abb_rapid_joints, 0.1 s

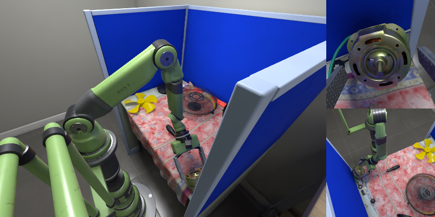R joints 15 53 120 -105 54 -23, 302 -259 79, -11 -72 -68, -99 15 0, 104. Camera 47 -410 646, 42 63 -65, 83 -56 0
MoveAbsJ [15.2,53.4,120.0,-104.8,54.3,-23.2], vmax, fine, tool0;
g_MoveTo 103.6;

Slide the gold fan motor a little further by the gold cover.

MoveAbsJ [17.5,56.0,118.6,-108.2,54.0,-21.6], vmax, fine, tool0;
